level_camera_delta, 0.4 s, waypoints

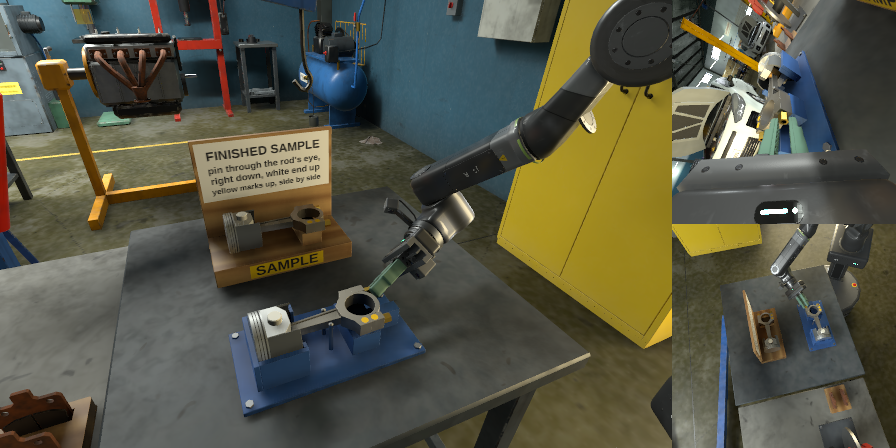R 70 410 462, -68 30 -67, -25 77 59, 14. Base. Camera 465, 0 52 85, 100 -1 0

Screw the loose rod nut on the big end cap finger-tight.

R501499500461500484496
